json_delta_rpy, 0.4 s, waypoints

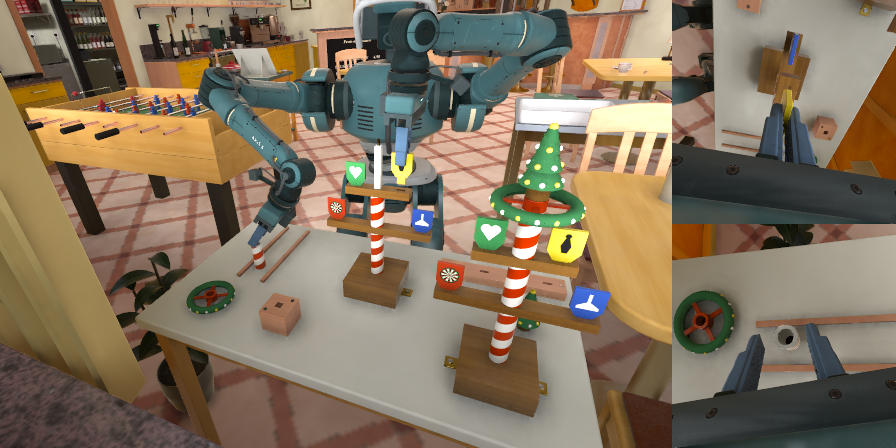R 437 -294 94, -2 -58 -81, -100 4 0, 44. L 484 47 317, -1 -5 -100, 98 -21 0, 5. Base. Camera 1142 64 550, -85 -19 -49, -19 98 -5

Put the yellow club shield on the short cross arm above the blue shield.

{"right": {"position": {"x": -0.1, "y": 0.2, "z": 0.2}}, "left": {"position": {"x": 1.7, "y": -0.9, "z": -4.1}, "rotation": {"roll": -0.1, "pitch": -0.2, "yaw": 0.0}, "grip": 0.00}, "base": {"forward": 0.0, "left": 0.1, "turn_left": 0.0}}
